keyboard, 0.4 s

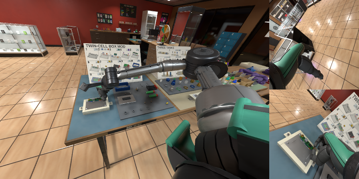R -157 365 396, -4 100 4, -61 -5 79, 2, tips 18 34 105, 18 59 107, 6 44 73, -10 41 65, -22 40 58. L -543 103 -3, 0 100 0, 95 0 -31, 96, tips 15 12 123, 21 -106 124, 4 -106 125, -13 -107 122, -28 -104 102. Base. Head -40 30. Camera 400, 5 58 81, 100 -9 0

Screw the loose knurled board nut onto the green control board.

R> r1 x2 thumb -10 3 1 index 9 -5 0
